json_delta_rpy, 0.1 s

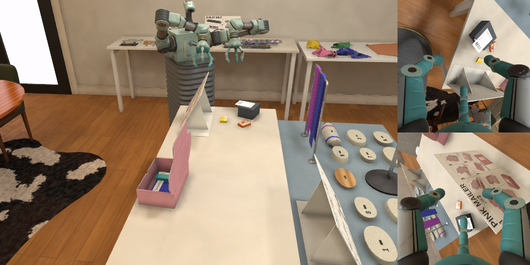R 481 -102 350, 62 -30 -72, -65 32 -69, 80, tips 0 -48 147, 41 24 146, -41 24 147. L 418 179 312, 36 -10 -93, 88 38 30, 86, tips 0 51 147, 44 -26 147, -44 -25 147. Base. Camera 2274 -938 942, -80 36 -48, 42 91 -2

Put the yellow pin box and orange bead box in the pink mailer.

{"right": {"position": {"x": -0.5, "y": -2.2, "z": -0.1}, "grip": 0.57}, "left": {"position": {"x": -0.5, "y": -2.2, "z": 0.5}}, "base": {"forward": 11.4, "left": 9.6, "turn_left": -0.6}}
